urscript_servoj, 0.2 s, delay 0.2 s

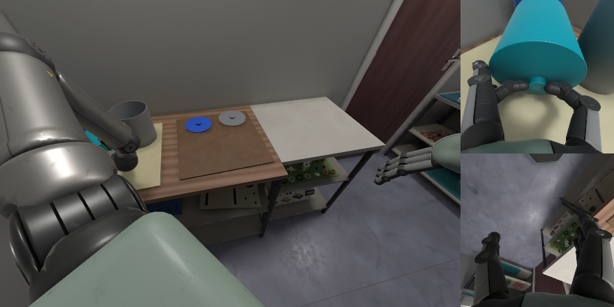R joints 135 19 -124 94 -71 41 69, 544 -127 303, 0 0 -100, 0 100 0, 126, tips 0 -75 145, 23 74 147, 0 74 147, -23 74 147. L joints -18 113 -49 111 -46 -57 -61, 194 797 74, -1 88 -47, 100 1 0, 22, tips 0 20 128, 23 -86 142, 0 -20 130, -23 -79 144. Torso joints 721. Base. Head 40 45. Camera 116 54 630, 54 45 -71, 64 -77 0
servoj([2.3623, 0.3389, -2.1617, 1.6406, -1.2443, 0.7137, 1.1969]) # right
rq_move(0) # right
set_thumb([0.000, -0.075, 0.145]) # right
set_index([0.023, 0.074, 0.147]) # right
set_middle([0.000, 0.074, 0.147]) # right
set_ring([-0.023, 0.074, 0.147]) # right
servoj([-0.3073, 1.9695, -0.8612, 1.9396, -0.8007, -0.9869, -1.0568]) # left
rq_move(211) # left
set_thumb([0.000, 0.020, 0.128]) # left
set_index([0.023, -0.086, 0.142]) # left
set_middle([0.000, -0.020, 0.130]) # left
set_ring([-0.023, -0.079, 0.144]) # left
set_torso([0.721])
set_base([0.000, 0.000, 0.0000])
set_head([0.6995, 0.7868])

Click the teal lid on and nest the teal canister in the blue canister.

servoj([-0.3058, 2.0009, -0.8791, 1.9480, -0.7558, -0.9503, -1.0736]) # left
rq_move(240) # left
set_thumb([0.000, 0.006, 0.121]) # left
set_index([0.023, -0.089, 0.140]) # left
set_middle([0.000, 0.002, 0.117]) # left
set_ring([-0.023, -0.078, 0.145]) # left
set_base([0.000, 0.000, -0.0002])
set_head([0.6965, 0.7873])
